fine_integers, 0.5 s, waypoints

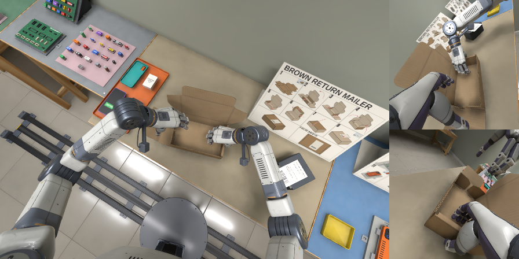R 526 -112 817, 1 2 -100, 1 100 2, 52, tips 15 13 124, 21 80 126, 4 81 125, -12 81 121, -27 83 109. L 498 86 959, 0 0 -100, -49 87 0, 96, tips 15 9 124, 21 -103 125, 4 -104 125, -13 -104 122, -27 -101 104. Base. Camera 303 -37 1645, 30 5 -95, 24 -97 2
52589,-11233,81681,190,31346,386,5192,1485,1339,12414,2095,7968,12565,375,8093,12546,-1245,8090,12123,-2712,8254,10937,49811,8553,95884,-8029,30347,11,9600,1543,866,12375,2087,-10289,12467,406,-10394,12515,-1258,-10428,12195,-2749,-10133,10390,0,0,0

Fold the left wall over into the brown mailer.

52555,-11483,80731,251,31432,-21,4893,1522,1652,12389,2090,8263,12532,383,7817,12546,-1239,8112,12109,-2718,8266,10936,49460,15646,96500,-9568,29378,-1984,4535,1545,-1869,12454,2084,-7555,12547,412,-7931,12515,-1255,-8162,12191,-2741,-7668,10886,3,2,2
